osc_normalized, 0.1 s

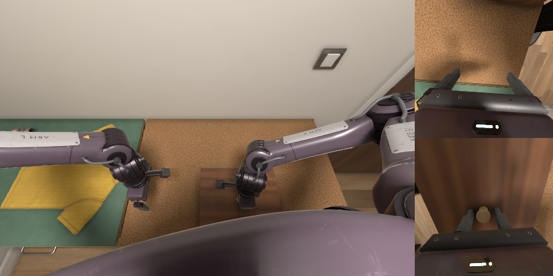R 280 -183 83, 0 0 -100, 97 -22 0, 48. L 371 139 137, 0 0 -100, -97 23 0, 110. Base. Camera 124 -17 799, 53 -13 -84, -23 -97 0

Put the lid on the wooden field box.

[-0.003, -0.015, 0.083, 0.000, 0.000, 0.000, -0.59, 0.000, 0.000, 0.000, 0.000, 0.000, 0.000, -1.00, 0.000, 0.000, 0.000]
